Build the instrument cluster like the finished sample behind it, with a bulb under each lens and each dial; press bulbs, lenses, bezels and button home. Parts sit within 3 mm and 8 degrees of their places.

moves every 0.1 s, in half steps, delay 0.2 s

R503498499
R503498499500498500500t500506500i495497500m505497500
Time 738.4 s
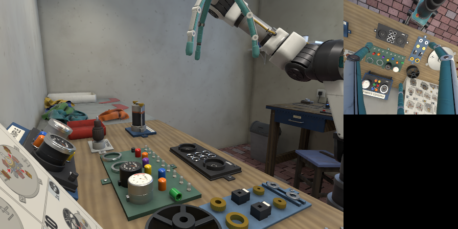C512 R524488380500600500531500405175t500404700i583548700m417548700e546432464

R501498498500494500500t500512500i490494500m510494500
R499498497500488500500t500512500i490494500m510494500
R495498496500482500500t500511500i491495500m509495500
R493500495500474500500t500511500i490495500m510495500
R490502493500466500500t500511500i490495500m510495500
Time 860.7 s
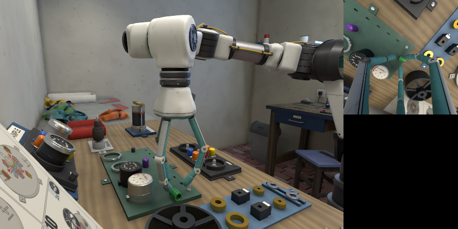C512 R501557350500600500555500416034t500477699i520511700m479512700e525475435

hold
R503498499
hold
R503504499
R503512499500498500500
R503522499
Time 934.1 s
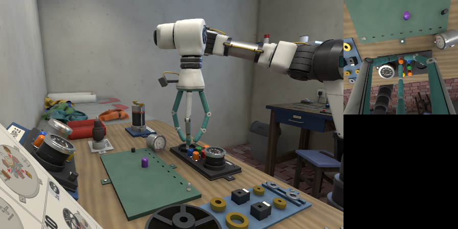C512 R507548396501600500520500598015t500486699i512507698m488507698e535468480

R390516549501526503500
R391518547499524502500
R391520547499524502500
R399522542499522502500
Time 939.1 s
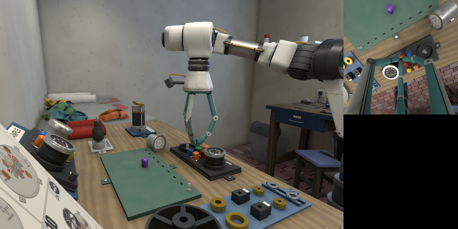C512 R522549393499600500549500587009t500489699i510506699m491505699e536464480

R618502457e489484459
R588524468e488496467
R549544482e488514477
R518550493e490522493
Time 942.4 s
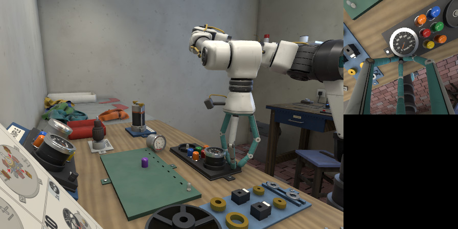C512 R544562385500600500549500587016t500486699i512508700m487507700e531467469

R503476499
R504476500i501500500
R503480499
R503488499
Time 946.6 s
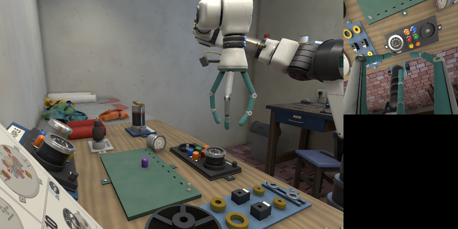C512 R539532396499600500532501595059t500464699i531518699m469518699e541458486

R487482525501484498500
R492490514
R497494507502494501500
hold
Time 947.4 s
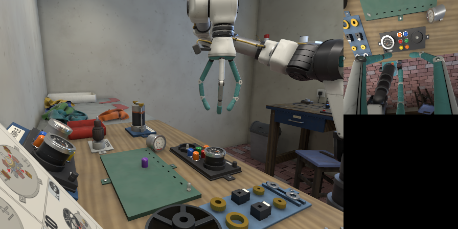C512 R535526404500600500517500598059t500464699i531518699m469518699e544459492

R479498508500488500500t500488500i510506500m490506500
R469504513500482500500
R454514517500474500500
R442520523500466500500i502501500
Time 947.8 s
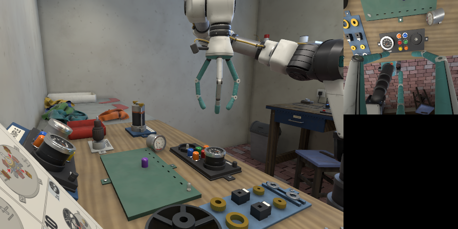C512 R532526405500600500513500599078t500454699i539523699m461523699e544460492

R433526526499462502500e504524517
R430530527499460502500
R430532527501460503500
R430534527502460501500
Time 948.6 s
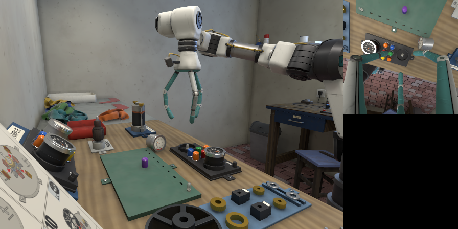C512 R508537415501600500467500594083t500452699i542524699m459524699e543469496

R428542526500460500500
R430544527499462502500
R440542522499466502500e492518494
R453536519501472503500e492512492
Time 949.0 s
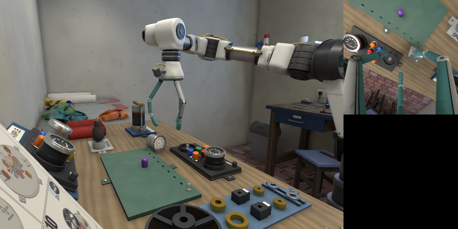C512 R495544420501600500445501584083t500452699i542524699m459524699e542473495

R469528513501480503500
R480520507501488503500
R492516503
R500510500500498500500
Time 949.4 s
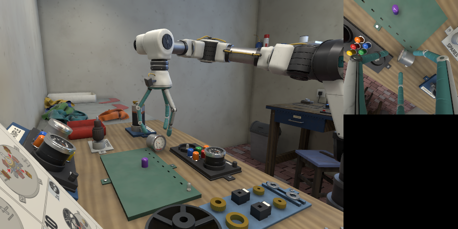C512 R488550423500600500434500575083t500452699i542524699m459524699e541475494

hold
hold
R503498499
hold
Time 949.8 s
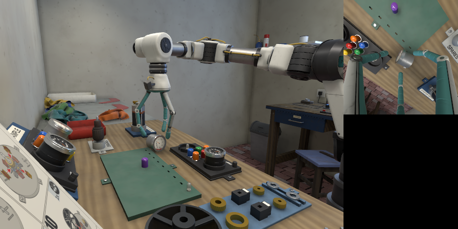C512 R487551423500600500434500575083t500452699i542524699m459524699e541475494

hold
R503506499
R503516499
R503534499
R503544499
R503542499
R503530499
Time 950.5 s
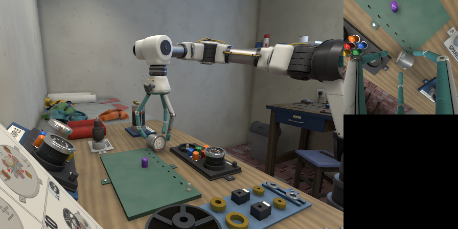C512 R487555423500600500434500575083t500452699i542524699m459524699e540477494

R503516499
R503510497
hold
hold
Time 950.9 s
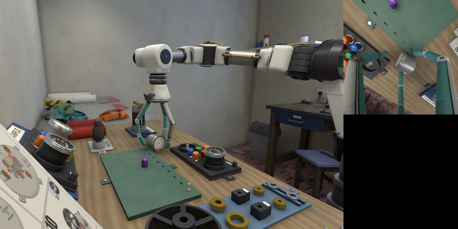C512 R487561423500600500434500575083t500452699i542524699m459524699e540479494

R503498499
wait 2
Rt500505500i496497500m504498500
hold
Rt500505500i496498500m504498500
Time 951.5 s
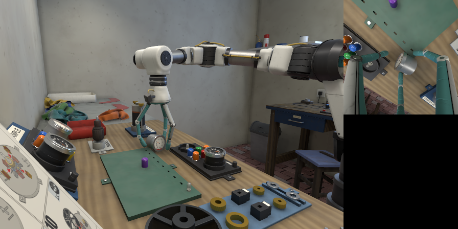C512 R487561423500600500434500575083t500452699i542524699m459524699e540479494

Rt500505500i496498500m504498500
Rt500505500i496498500m504498500
Rt500505500i496498500m504498500
Rt500505500i496498500m504498500
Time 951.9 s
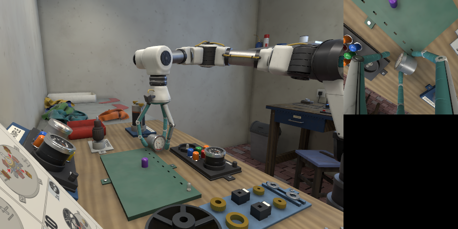C512 R487561423500600500434500575071t500459699i537521699m464521699e540479494

Rt500505500i496498500m504498500
Rt500505500i496498500m504498500
Rt500505500i496497500m500500501
Rt500505500i501500500m499500500
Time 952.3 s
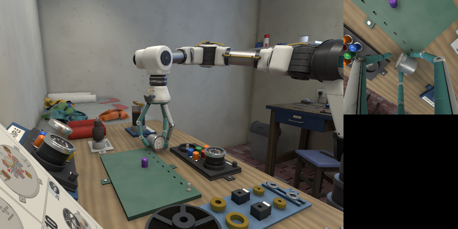C512 R487561423500600500434500575061t500465699i532519699m468519699e540479494

Rt500505500i501500500
Rt500505500i501501500
Rt500505500
Rt500505500
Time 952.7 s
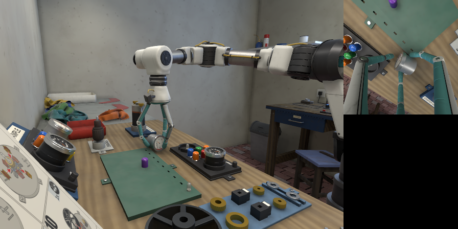C512 R487561423500600500434500575057t500471699i533518700m467519699e540479494

Rt500505500
Rt500505500
Rt500505500
Rt500505500
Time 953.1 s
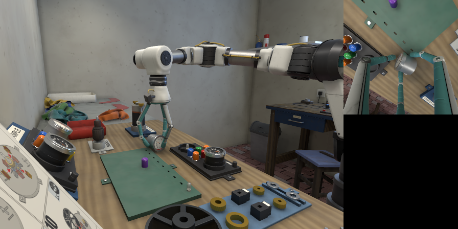C512 R487561423500600500434500575053t500477699i533519700m467519699e540479494

Rt500505500
Rt500505500
Rt500505500
Rt500505500
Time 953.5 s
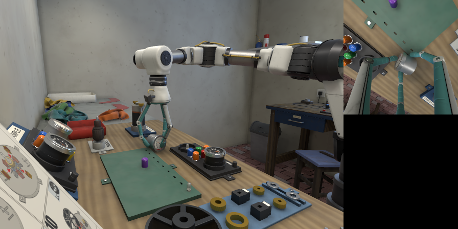C512 R487561423500600500434500575048t500484699i533519700m467519699e540479494

Rt500505500
Rt500505500
Rt500501500i499499500m501500500
Rt500507497i489494498m510494498
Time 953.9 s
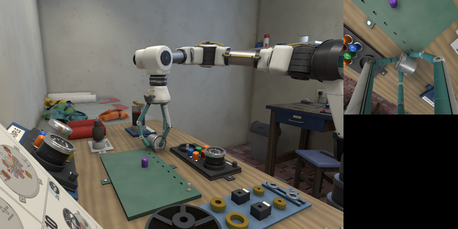C512 R487561423500600500434500575045t500490700i533519700m467519699e540479494

Rt500513494i480489495m520489495
Rt500518492i474486493m525486493
Rt500515493m525488493
Rt500510495
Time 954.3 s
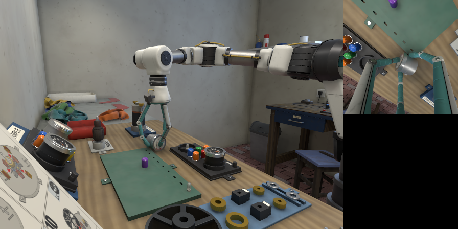C512 R487561423500600500434500575036t500496697i529515699m469516699e540479494

Rt500509497i476490493m525490494
Rt500508497
Ri476491493
Ri475491493m525491493
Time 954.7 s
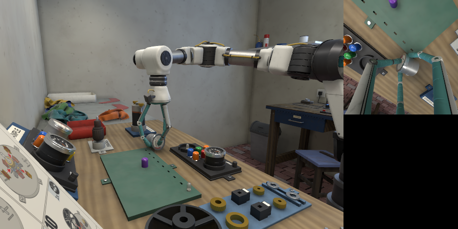C512 R487561423500600500434500575032t500498696i529514699m470515699e540479494

hold
hold
R503492499
R503486499t500508497i475492493m526492493
R503476499
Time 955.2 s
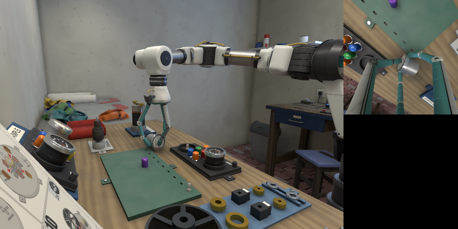C512 R487561423500600500434500575032t500498696i529514699m470515699e540479494

R503470499i474493493
R503468499
R503470499t500507498m527492493
R503476499
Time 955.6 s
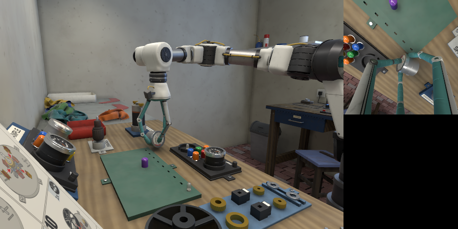C512 R487557423500600500434500575032t500498696i529515699m470516699e540478494

R503482499t500506498i473493492
R503488499
Rm528492492
hold
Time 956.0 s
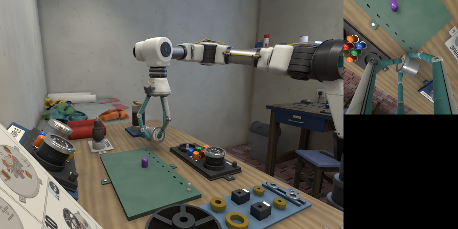C512 R487554423500600500434500575032t500498697i529515699m470516699e541477494

Rt500505498i472493492m528493492
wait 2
R503496499498504499500i473494492m527493492
R501496498497508497500t500504499
R500494500493516495500
R500492500491520492500i472493492m528493492
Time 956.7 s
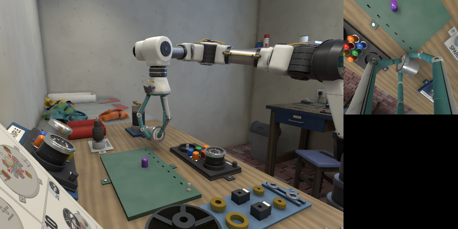C512 R487554423500600499435501576033t500498697i529515699m470516699e541477495

R501490503485528489500e509504515
R498490504481532488500t500504499i472494492e513510521
R499490506479534489500m528494492
R499490508477534488500t500503499
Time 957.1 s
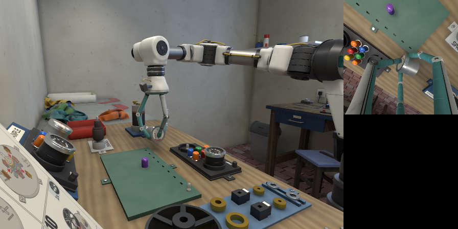C512 R487553423505600492445509583033t500498697i529515699m470516699e542478496

R499492508476534490500
R500492511474534489500i472495492
R500494511473532491500
R501492513471532492500t500502499
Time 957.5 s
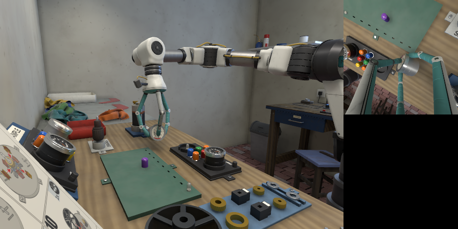C512 R487552423509597477464525590033t500498697i529515699m470516699e546481502

R503496514470530494500m528494492
R503496514468530493500
R503496514467530495500m528495492
R504498517468530497500
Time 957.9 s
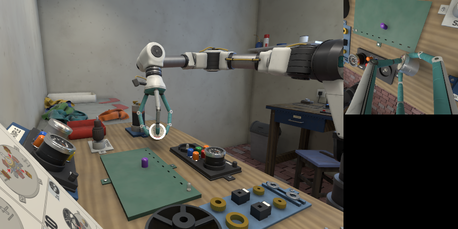C512 R486551424507591459483542589033t500498697i529516699m470516699e553486510

R506498518468530499500
R507500518468528499500i472495492m529494492
R507500518465528500500
R507502518465526500500m528494492
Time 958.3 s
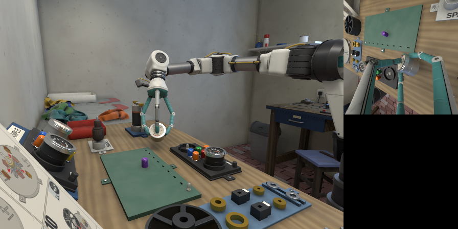C512 R486551426500581442499558581033t500498697i529515699m470517699e562490519

R509504519464526504500
R512506518465524505500
R514508519465524507500m529494492
R514510519464522508500
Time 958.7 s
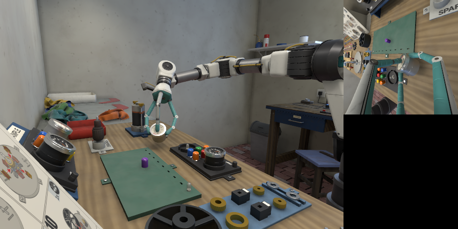C512 R486551428489567427510574566033t500498697i529516699m470517699e574493526

R514514519463522510500
R514516519463522510500m528494492
R514520519462520512500
R514524519462516512500
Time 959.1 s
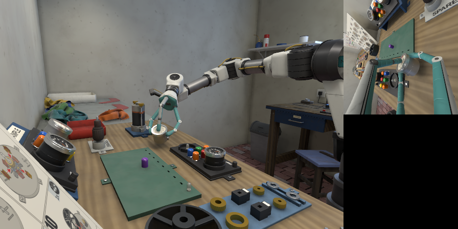C512 R487552431476549416514587547033t500498697i529516699m470517699e585493531

R510526517467512512500m528493492
R506522511474508511500
R503516508483506508500
R503510503489504506500
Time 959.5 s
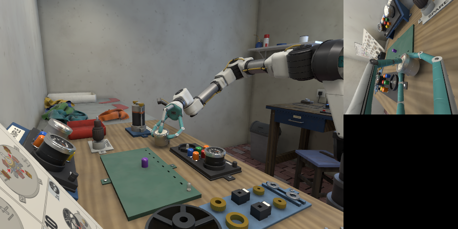C512 R488555434466529411511596527033t500498697i529516699m470517699e588494533

R504506502
hold
hold
R503500499500500500500
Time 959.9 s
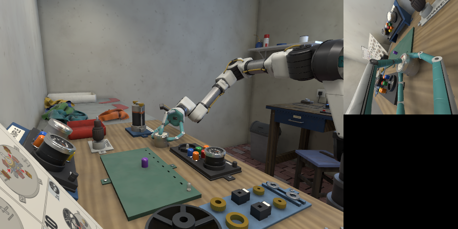C512 R488557435463521410508598520033t500498697i529516699m470517699e588494532

hold
hold
hold
Rt500501500i486497497m514497497
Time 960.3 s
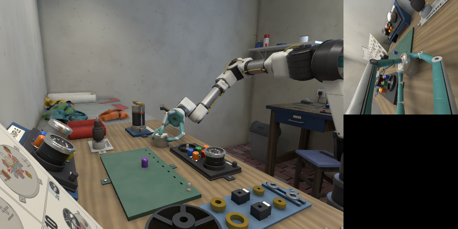C512 R488557435463521410508598520033t500498697i529516699m470516698e588494532

Rt500501500i500500501m500500501
Rt500499500i501501500m499501500
Rt500498500i501501500m499501500
Rt500497500i501502500m499502500
Rt500497500i502502500m498502500
Rt500486501i507506500m493506500
Rt500474502i511507500m488508500
Rt500467502i514509500m485509500
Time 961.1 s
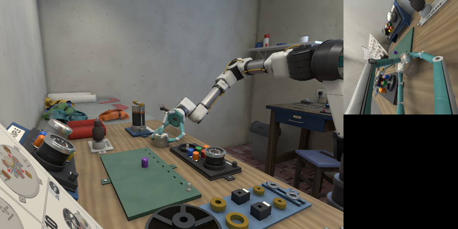C512 R488557435463521410509598520044t500491697i533518699m466519699e588494532

Rt500471501i515509500m485509500
Rt500482500i510506500
Ri504502500m497502500
R503494497i499499500m501499500
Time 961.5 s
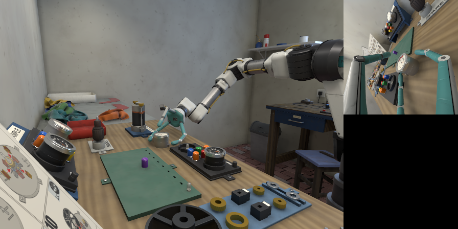C512 R488557435463521410508598520096t500454699i550529699m448530699e588494532

R503488499503500499500i497498500m503498500
R503476497508498497500i496498500m504498500
R503464499513498495500i496498500m504498500
R502458496520498493500i496498500m504498500
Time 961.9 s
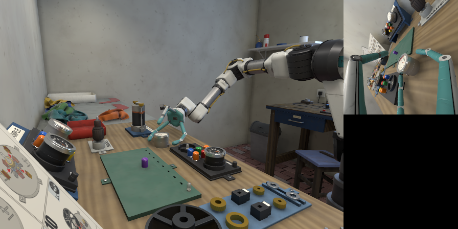C512 R489556435463523410509597521095t500452699i548528699m450529699e588494533

R502458496528496490500i496498500m504498500
R500464496536494487500i496498500m504497500
R499474497539490486500m504497500
R499482497539488486500
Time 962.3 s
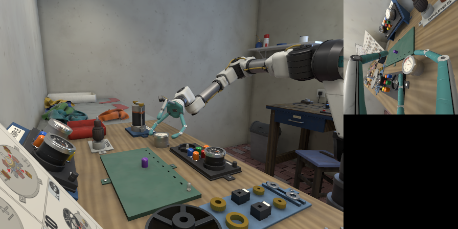C512 R489550435467538414514593535088t500452699i544525699m455526699e591492533

R499486497540484487500
R499488497540482489500
R496490498540478489500
R496490498537476490500
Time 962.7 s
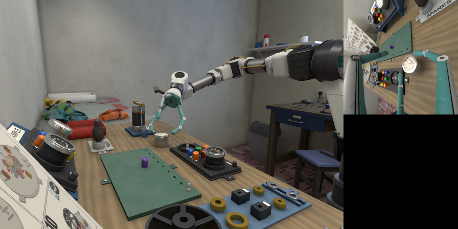C512 R489549435475556421516583554085t500452699i542525699m457524699e587492532

R497490497536474492500
R498490495535474495500e434496465
R499492493534472497500
R499492493533470499500
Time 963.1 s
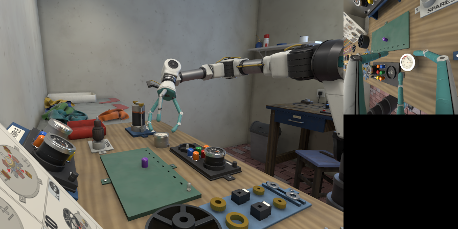C512 R489549436491575435510566574085t500452699i542525699m457524699e574493526

R499494493532468501500
R500494496530466502500
R500494496530466502500
R501494494527464503500
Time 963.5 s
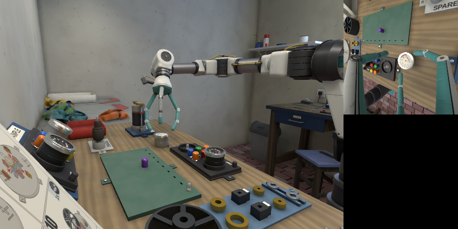C512 R489549436502586449496551586085t500452699i542525699m457524699e563491520

R501496492526464505500
R501498492524462506500
R501498494523462508500
R501498494520462509500
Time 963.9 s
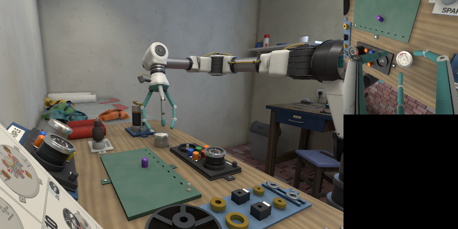C512 R489549436510593465476537590085t500452699i542525699m457524699e555489513

R502498494520462509500
R504498495518462510500
R505498493516460509500e478488475
R504500495515460511500e483484480
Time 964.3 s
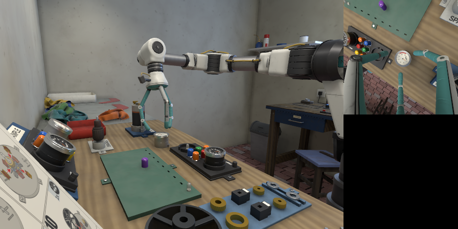C512 R489549436512597478454524585085t500452699i542525699m457524699e550487508

R502502494513458510500
R504500495511458511500
R504502495511458511500
R504502495509458510500
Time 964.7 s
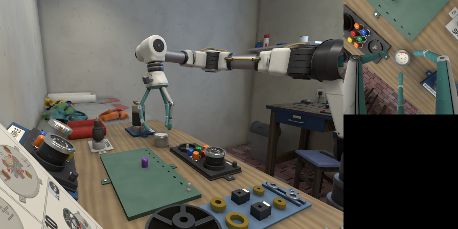C512 R489550436510599489433515573085t500452699i542525699m457524699e547485504

R504500495509458510500
R503500497507458509500
R505500498505458509500
R505502498503458508500
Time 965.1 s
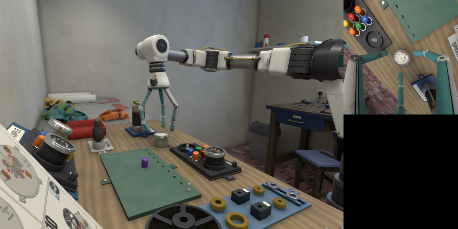C512 R489550436506600496416507554085t500452699i542525699m457524699e546484503

R505502498504458506500
R503502499502460505500
R503500499502464505500
R503500497500470504500
